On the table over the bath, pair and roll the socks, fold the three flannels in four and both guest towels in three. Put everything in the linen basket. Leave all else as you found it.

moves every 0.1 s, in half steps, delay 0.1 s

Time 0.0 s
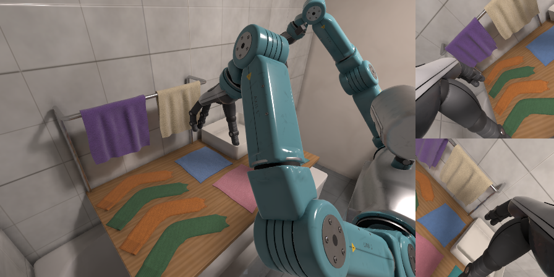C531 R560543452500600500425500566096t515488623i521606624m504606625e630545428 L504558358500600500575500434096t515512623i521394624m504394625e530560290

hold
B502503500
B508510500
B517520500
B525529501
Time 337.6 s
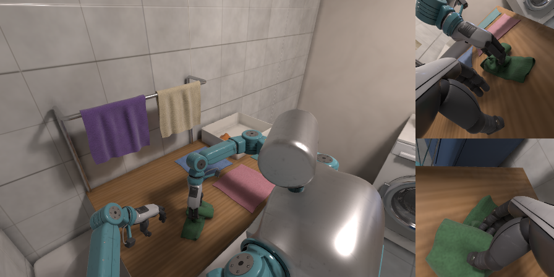C531 R487676398507597523473524407041t515519624i521574626m504574625e548621447 L449665371510599514440517422050t515486625i521421626m504421626e450637283

hold
R501488501496500501500t500498500i500502500m500502500
R501474501490500504500t500492500i500508500m500508500e512492511
R501462504483500505500t500487500i500513500m500513500e517492517
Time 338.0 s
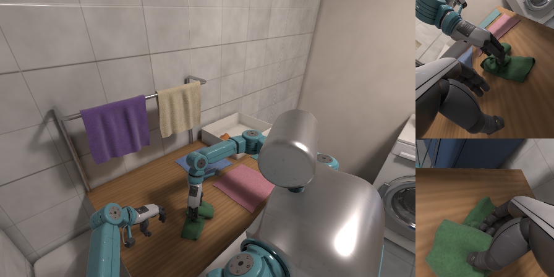C531 R487673398506598520472521406046t515516624i521577626m504577625e549620448 L449665371510599514440517422050t515486625i521421626m504421626e450637283

R503454506477500507500t500488500i500512500m500512500
R505452517474502507500
R508456530474502507500
R512468543474502507500
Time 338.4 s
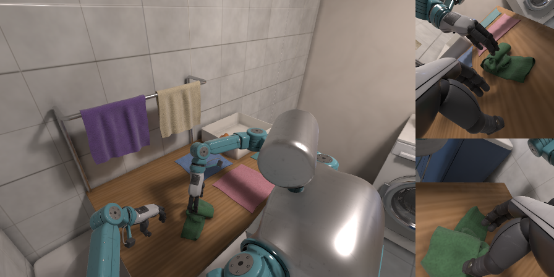C531 R488663401500600502471502404069t515505625i521589626m504589625e556621453 L449665371510599514440517422050t515486625i521421626m504421626e450637283

R516480550474502507500
R517494555477502507500
R517504555481502506500
R514512549483502505500
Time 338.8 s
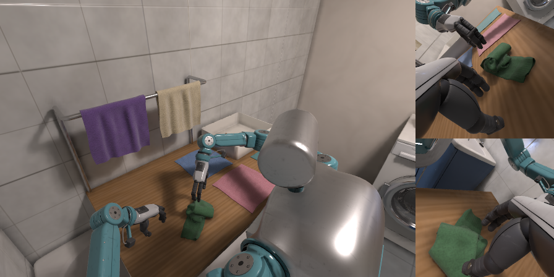C531 R491661412495599485470484406070t515504624i521589626m504589625e566627459 L449665371510599514440517422050t515486625i521421626m504421626e450637283

R510516542487502504500e528516510
R508516530491502502500
R506512519493500501500
R502506509
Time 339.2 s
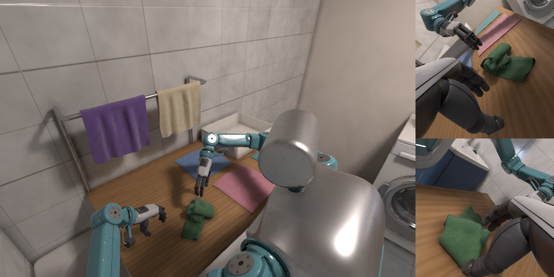C531 R493664418492597477469476408070t515504624i521589626m504589625e571631460 L449665371510599514440517422050t515486625i521421626m504421626e450637283

R500502503500500500500
hold
hold
R500504492497500500500t500497500i500503500m500503500
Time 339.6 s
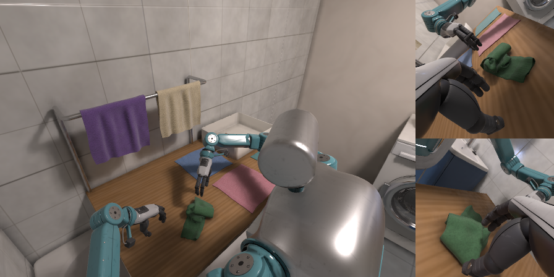C531 R493664419492597477470476408070t515504624i521589626m504589625e571631460 L449665371510599514440517422050t515486625i521421626m504421626e450637283

R501508483496500501500t500492500i500508500m500508500
R500512476494500503500
R500516470494502503500
R500522467491502502500
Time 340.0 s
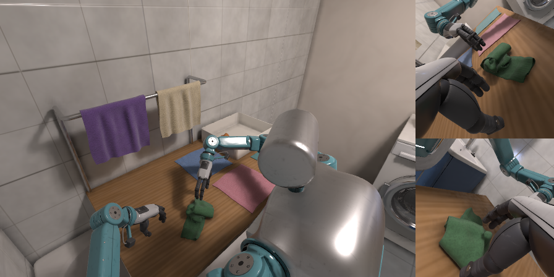C531 R493667414491596473469472409085t515497624i521597626m504597625e571634460 L449665371510599514440517422050t515486625i521421626m504421626e450637283

R500526470490502504500
R498532477490502504500
R498536483491502502500
R496534487494500503500
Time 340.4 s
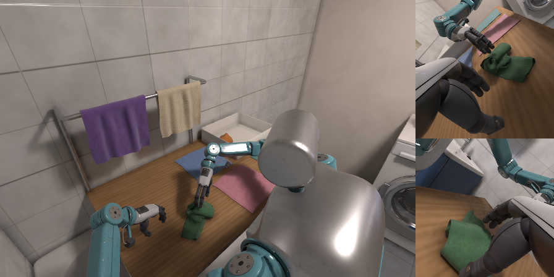C531 R493673408488594467469465412086t515496624i521597626m504597625e572640458 L449665371510599514440517422050t515486625i521421626m504421626e450637283

R498532491
R499524496
R500516500
R500510500
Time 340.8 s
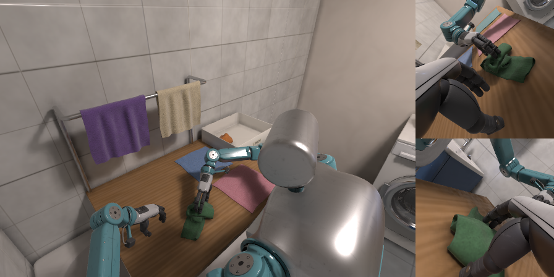C531 R492678407488593466469464412086t515496624i521597626m504597625e572643457 L449665371510599514440517422050t515486625i521421626m504421626e450637283

R500504500e500494503
hold
hold
R500504500t500503500i500499500m500497500
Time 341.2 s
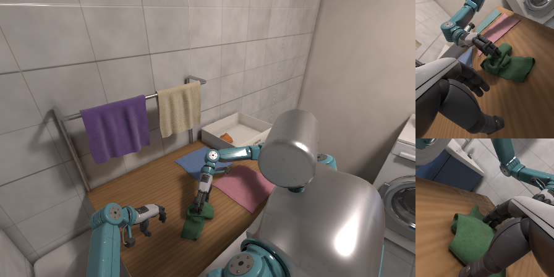C531 R492679407488593466469464412086t515496624i521597626m504597625e572642457 L449665371510599514440517422050t515486625i521421626m504421626e450637283

R500504500497500500500t500505500i500496500m500495500
R500506497
Rt500505500i500497500m500495500
R499506496496500501500t500506500i500497500m500495500
R499506496t500506500i500497500m500495500
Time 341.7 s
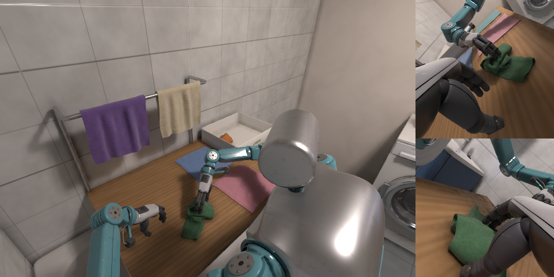C531 R492679407488593466469464412076t515500624i521592626m504591625e572643457 L449665371510599514440517422050t515486625i521421626m504421626e450637283

Rt500506500i500497500m500495500
R500506497496500501500t500506500i500497500m500495500
R499506496t500506500i500497500m500495500
Rt500506501i500497500m500495500
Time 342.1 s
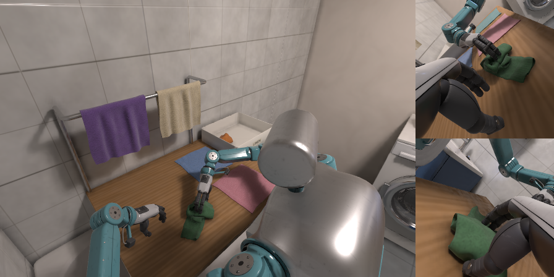C531 R492679406487592464469461413065t515507624i521589626m504585625e572644457 L449665371510599514440517422050t515486625i521421626m504421626e450637283

R500506497497500500500t500505501i500497500m500495500
R502506496496500501500t500505500i500497500m500495500
Ri500496500m500495500
R499506496t500503500i500496500m500495500
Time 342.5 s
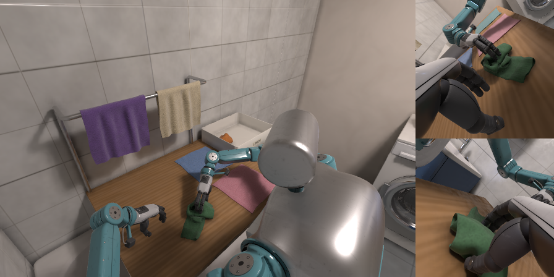C531 R492680406487592462469460414054t515513624i521585626m504579626e572645457 L449665371510599514440517422050t515486625i521421626m504421626e450637283

R499506496497500503500t500504500i500496500m500495500
Ri500496500m500494500
R500506497497500500500t500504500i500495500m500494500
R499506496497498500500t500504500i500495500m500494500
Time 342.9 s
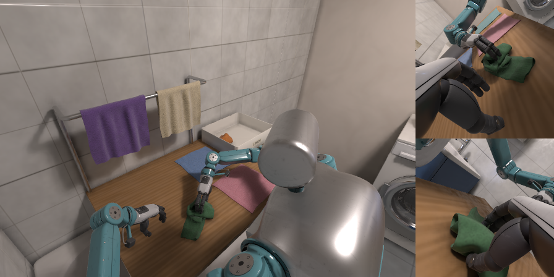C531 R492680406485591461470459414044t515517624i521580626m504573626e573645456 L449665371510599514440517422050t515486625i521421626m504421626e450637283

R499506496496498501500t500504500i500494500m500494500
R499506496t500504500i500494499m500494499
R500506497497500500500t500504500i500494499m500494499
R500506497497500500500i500495500m500494499
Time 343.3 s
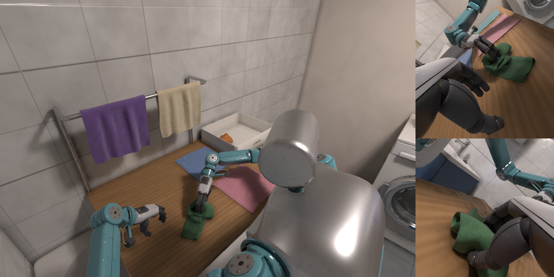C531 R492680405485590459470457415033t515521624i521572625m504567626e572646456 L449665371510599514440517422050t515486625i521421626m504421626e450637283

R499506496t500504500m500495500
R499506496497500500500t500504500i500496500m500495500
R499508496t500504500i500495500m500494500
R500508497499500501500t500504500i500495500m500493499
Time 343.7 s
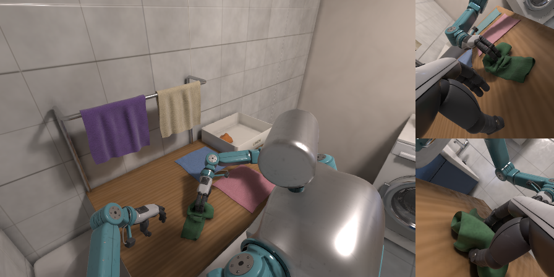C531 R491681405485590458470455416025t515525624i521567625m504563626e572647455 L449665371510599514440517422050t515486625i521421626m504421626e450637283

R500506497499500501500t500504500i500495500m500493499
Rt500505500i500494500m501497499
Rt499500500i500494500
Ri500493500
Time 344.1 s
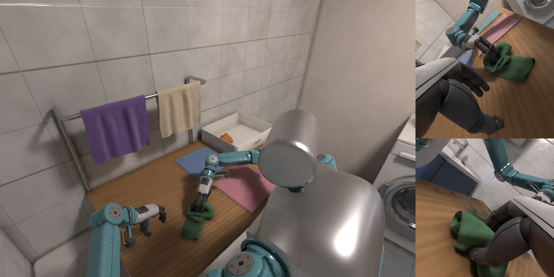C531 R491681404485589457471455416020t515526625i521562626m504560627e572647455 L449665371510599514440517422050t515486625i521421626m504421626e450637283

Ri500492499
Ri500491499
Rt500501500
Rt500506499i499494498m500496499
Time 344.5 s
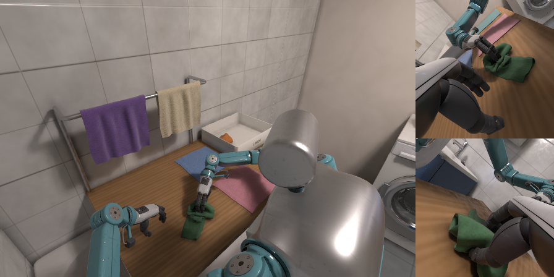C531 R491680404485589457471454416019t515525625i522558627m504560626e572647455 L449665371510599514440517422050t515486625i521421626m504421626e450637283

Rt501511498i499492497m500495498
Ri499492497m500495498
hold
Rt501510498
hold
R500504500501500499500i500492497m500495498
R501498501507500496500t501510498
R503492503514500495500
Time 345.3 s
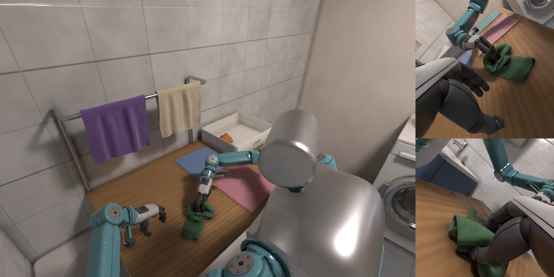C531 R491680404485589458470455416015t515527625i521556626m504558626e572647456 L449665371510599514440517422050t515486625i521421626m504421626e450637283

R503484506520500493500
R501476510526500490500
R504476513529500490500
R505478514532498490500
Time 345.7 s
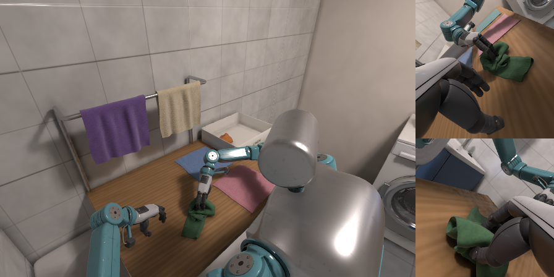C531 R492677406490596473468472410015t515527625i522555626m504557625e570638458 L449665371510599514440517422050t515486625i521421626m504421626e450637283

R503480516530498489500i499493498e481444506
R502480511530500489500
R502484509530500489500t501511498
R501488501532500490500
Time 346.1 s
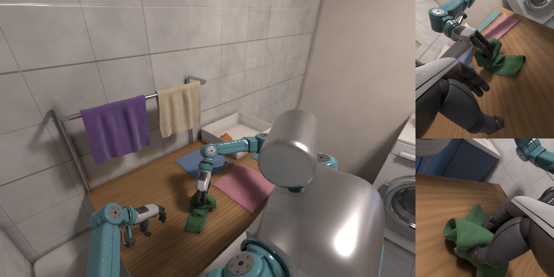C531 R493673410498600496467495406014t515526625i521554626m504557625e565627458 L449665371510599514440517422050t515486625i521421626m504421626e450637283

R497490494532500490500m500496499
R495490488530498489500i499493498
R495492483530498489500
R494494478532500490500t501512497m500496498
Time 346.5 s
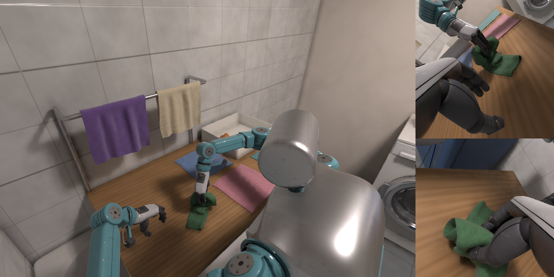C531 R493671410506598518469519407014t515527625i521554626m504556626e557619454 L449665371510599514440517422050t515486625i521421626m504421626e450637283

R491494475532500490500i499493497
R490496474530500489500
R490498471530498489500m500496499
R490500468532498490500i500493498e451466445
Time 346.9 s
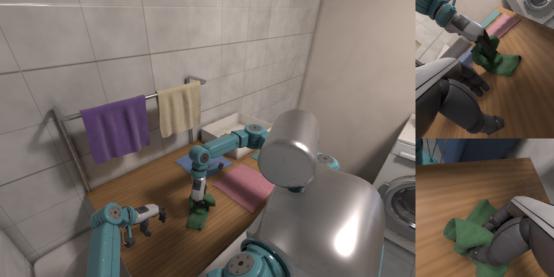C531 R491670405514591540471542414013t514527625i521553626m504556625e546613445 L449665371510599514440517422050t515486625i521421626m504421626e450637283

R489504464530498492500
R488508460526498493500
R487512458523498493500e457506440
R487516461519498494500e465522446
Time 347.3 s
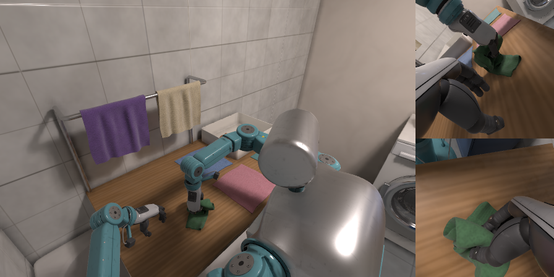C531 R489670398518579558476561425012t515527625i521553626m504555626e536609432 L449665371510599514440517422050t515486625i521421626m504421626e450637283

R489518467e478536466
R491518475499500501500e489536485
R494516484e497526494
R496510490496500501500
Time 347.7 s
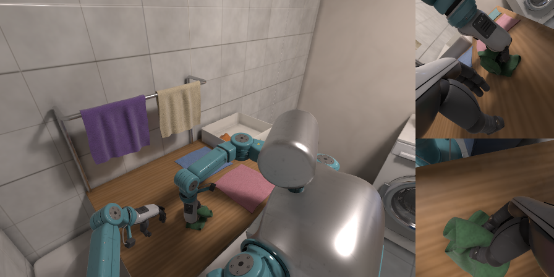C531 R487674392519576562477565428012t515527625i521553626m504555625e533616427 L449665371510599514440517422050t515486625i521421626m504421626e450637283

R500506494
hold
hold
hold
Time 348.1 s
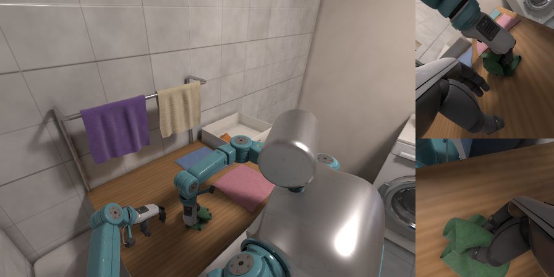C531 R487675391519577561477564427012t515527625i521553626m504555625e533617427 L449665371510599514440517422050t515486625i521421626m504421626e450637283

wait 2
R499498499491500502500t501511498i499495498m501498499
R499498496481500506500t501503499i500505500m500506500
R500498497477500507500t500493499i500520500m500516500
R500498497477500507500t500488500i500525500m500520500
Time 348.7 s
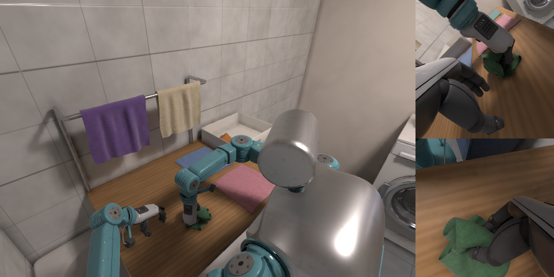C531 R486675390517582554475557421017t515527625i521557626m504560626e535619431 L449665371510599514440517422050t515486625i521421626m504421626e450637283

R499498499477500507500t500487499i500521498m500518499
R499498499477500507500t500492500i500510499m500510500
R500500497477500507500t500497500i500502500m500503500
R499500496477500507500
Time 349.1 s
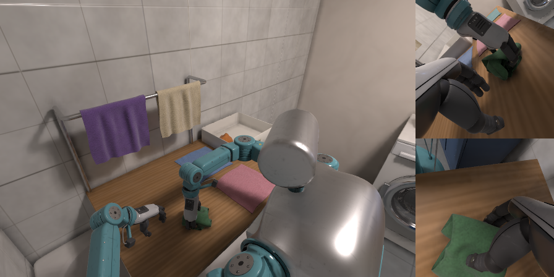C531 R486675389512591539473541413051t515514624i521580625m504580625e540623438 L449665371510599514440517422050t515486625i521421626m504421626e450637283

R500500497477500507500i500499500
R499498499478500506500
R499500499487500504500
hold
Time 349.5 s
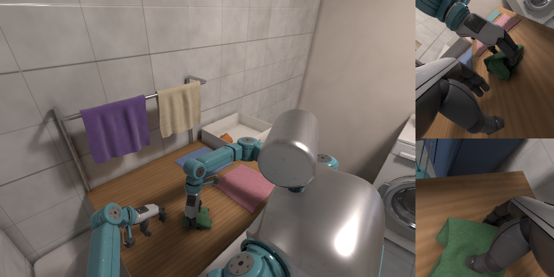C531 R486675388507597524471525408051t515514624i521579625m504579625e544627441 L449665371510599514440517422050t515486625i521421626m504421626e450637283

hold
hold
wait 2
R501488501493500501500t500496500i500505500m500505500
R501474501487500504500t500490500i500510500m500510500
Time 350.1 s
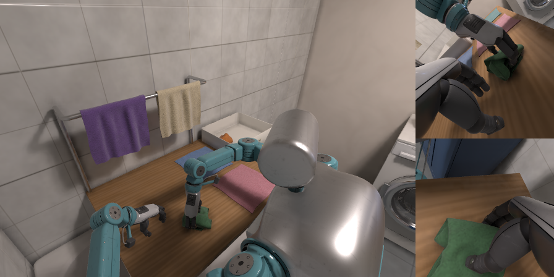C531 R486675388507597523471524407051t515513624i521580625m504580625e544627442 L449665371510599514440517422050t515486625i521421626m504421626e450637283

R501460504483500505500t500486500i500515500m500515500
R501452507478500506500t500487500i500512500m500512500e520494522
R505450517475500509500
R508452527475502509500
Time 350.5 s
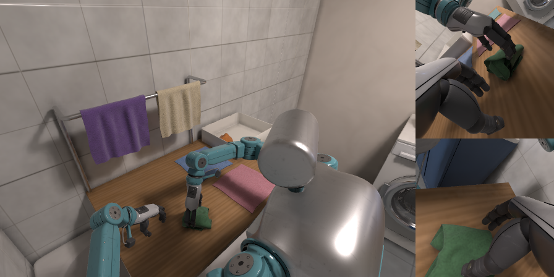C531 R486666388503600509470509405082t515498625i521595626m504595626e549627447 L449665371510599514440517422050t515486625i521421626m504421626e450637283

R513462539477502507500
R514472549477502507500m500501500
R517488555477502507500
R518502556478502506500
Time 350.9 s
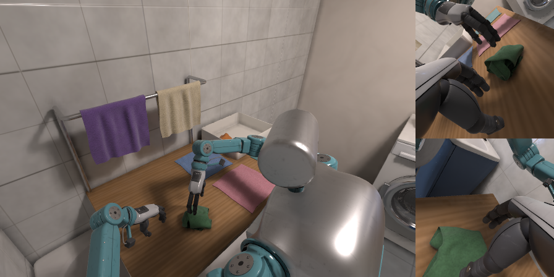C531 R488658397496600491469491405085t515496625i521596626m504597626e559631454 L449665371510599514440517422050t515486625i521421626m504421626e450637283

R516512550483502505500
R512516543486502505500
R508516530490502504500
R507514520493502501500
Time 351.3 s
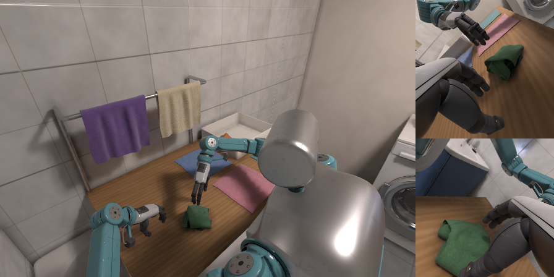C531 R492661406492597479468477408085t515496625i521596626m504597626e567637457 L449665371510599514440517422050t515486625i521421626m504421626e450637283

R504508510
hold
hold
hold
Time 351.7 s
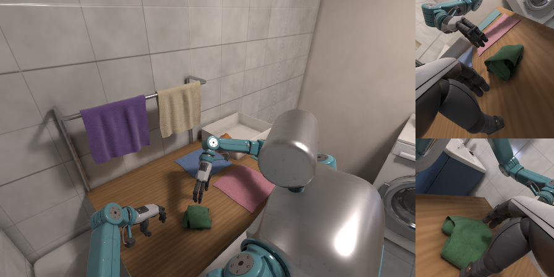C531 R492662408492597477467475409085t515496625i521596626m504597626e568638457 L449665371510599514440517422050t515486625i521421626m504421626e450637283

R496500490501498499500t501502500i500498500m500498500
R493500480i500499500m500499500e486492496
R490500471503498500500t500506501i500496501m500498500
R488500465503496500500t500501500i500501500m500500499
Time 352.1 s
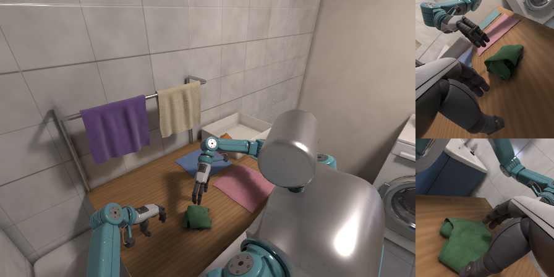C531 R491662405492597478469477408081t515499625i521594626m504596626e566637456 L449665371510599514440517422050t515486625i521421626m504421626e450638283

R485500460503496500500t500503500i500498500m500499500
R485502457503496500500t500499499i500501499m500498500
R487504455504494499500t500501500
R487506458504494499500t500505500i500497500m500496500
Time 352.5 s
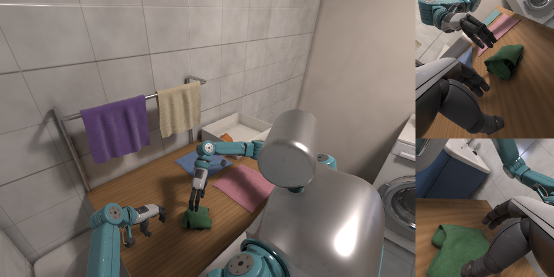C531 R488663396494598480472479406078t515501624i521594625m504594625e559637453 L449665371510599514440517422050t515486625i521421626m504421626e450638283

R488518465504494499500t500499500i500499500m500499500
R493530474504494499500t500498500m500501500
R497538484501494499500
R498542491501496499500
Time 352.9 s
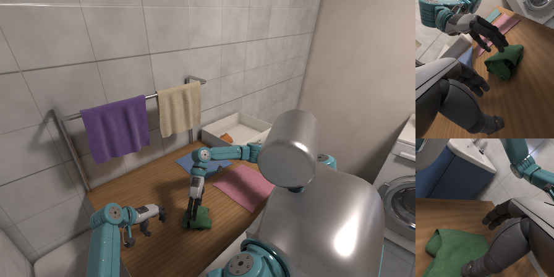C531 R486668390496598482476482405078t515500625i521593625m504593625e555638449 L449665371510599514440517422050t515486625i521421626m504421626e450638283

R499542496e500512494
R500536497501498501500
R500526500
R501518501
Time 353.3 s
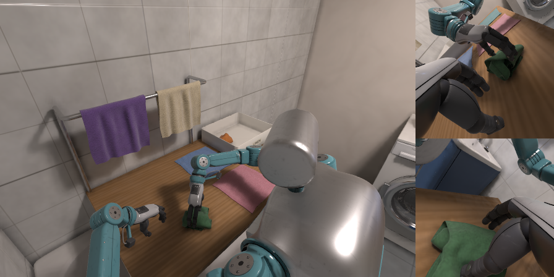C531 R486676389496599483477483404078t515500625i521593625m504593625e555641448 L449665371510599514440517422050t515486625i521421626m504421626e450637283

R500510500
hold
R500500500
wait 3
Rt500502500i500496500m500497500
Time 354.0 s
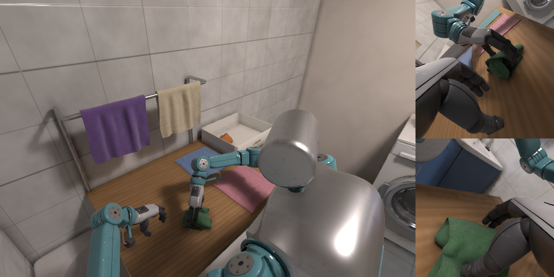C531 R486677389496599483477483404078t515500625i521593625m504593625e555642448 L449665371510599514440517422050t515486625i521421626m504421626e450637283

R500502500501500499500t500504500i500495500m500495500
R500504500504500499500i500495500m500495500
Rt500504500i500495500m500495500
R500502497503500500500t500504500i500495500m500495500
R500502497503500497500t500504500i500495500m500495500
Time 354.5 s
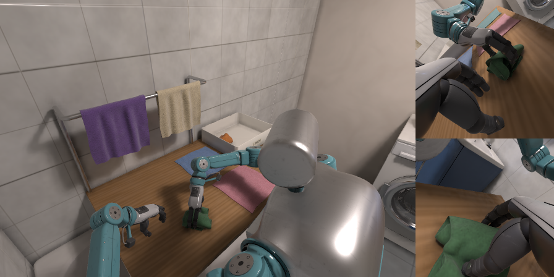C531 R486677389496599485477485404067t515505625i521586625m504587625e555641448 L449665371510599514440517422050t515486625i521421626m504421626e450637283

R499504499503500497500t500504500i500495500m500495500
R500504500503500500500t500504500i500495500m500495500
R500502500503500500500t500504500i500495500m500495500
R500502500504500499500t500504500i500495500m500495500
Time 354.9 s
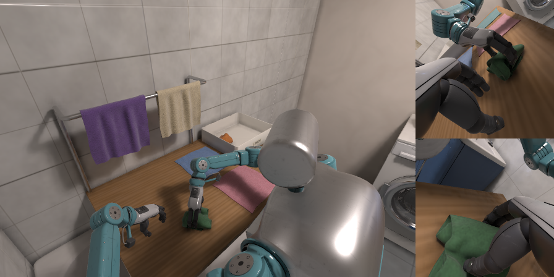C531 R486678389497599488477487403056t515509625i521579625m504581625e554641447 L449665371510599514440517422050t515486625i521421626m504421626e450637283

Rt500504500i500495500m500495500
R499502499503500500500t500504500i500495500m500495500
R500502500503500500500t500504500i500495500m500495500
Rt500505500i500495500m500495500
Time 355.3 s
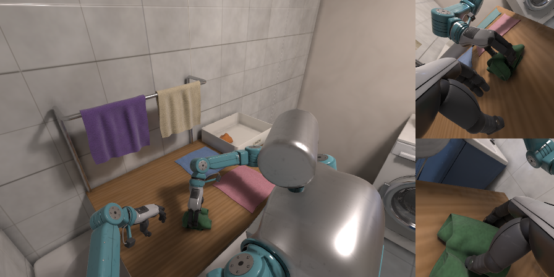C531 R486679389498599490477490403046t515513625i521573625m504574625e554640447 L449665371510599514440517422050t515486625i521421626m504421626e450637283

Rt500505500i500495500m500495500
R500502500t500505500i500495500m500495500
R501502501497500500500t500505500i500495500m500495500
R500502503496500501500t500506500i500495500m500495500
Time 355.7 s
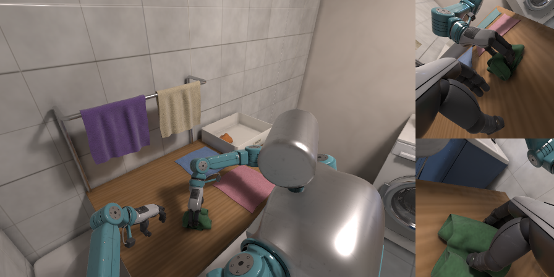C531 R486679389498600491477490403035t515518625i521567625m504568625e554641447 L449665371510599514440517422050t515486625i521421626m504421626e450637283

R501502504496500501500t500506500i500495500m500495500
R500502503496500501500t500507500i500494500m500494500
R500502503t500507500i500494500m500494500
R500502503497500500500t500507500i500494500m500494500
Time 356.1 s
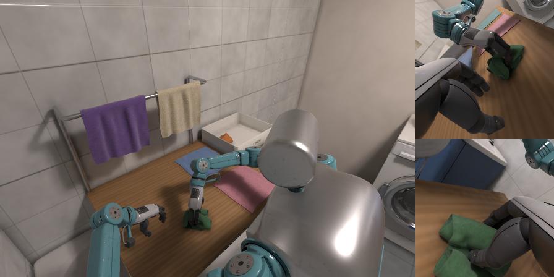C531 R486679390497599487477487404023t515524625i521562626m504562626e555642447 L449665371510599514440517422050t515486625i521421626m504421626e450637283

R501502501t500508499i500493499m500494499
Rt500509499i500492499m500493499
Rt500504499i500492499m500493499
Ri500497499m500493499
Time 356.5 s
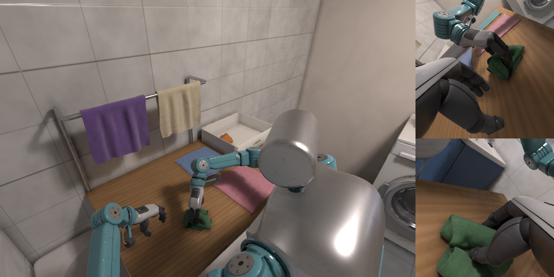C531 R486679390497599486477486404015t514527625i522557627m504556626e555642447 L449665371510599514440517422050t515486625i521421626m504421626e450637283

Rm500493499
Rm500493499
Rt501508499i499496499m500497498
Rt501512498i499493498m501496497
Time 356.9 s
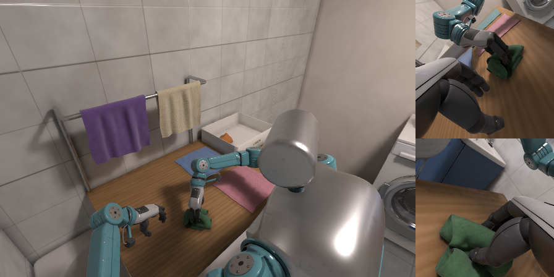C531 R486679390497599486477486404014t515526625i521556626m504553626e555642447 L449665371510599514440517422050t515486625i521421626m504421626e450637283

Rt501515497i499491497m501496497
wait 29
R500498500
R501490501503500500500
R500480503
R501468504507500499500
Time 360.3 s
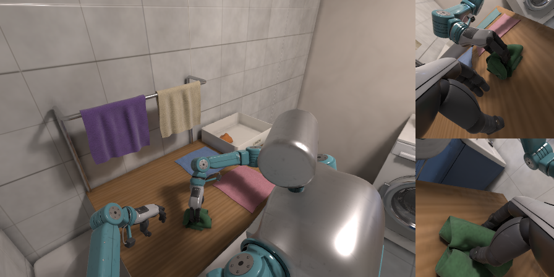C531 R486677390497599488477487403013t514526625i521555626m504553626e555641448 L449665371510599514440517422050t515486625i521421626m504421626e450637283

R502460509510500496500m500495498
R505462512516500497500
R505468514523502496500
R506476516526502493500
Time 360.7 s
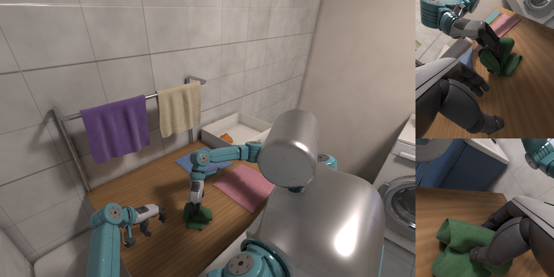C531 R487669393499600499476499403013t514526625i521554625m504553626e553633449 L449665371510599514440517422050t515486625i521421626m504421626e450637283

R507482520527502492500e486452499
R507486523529500493500
R509488525529500493500
R509494525529502493500
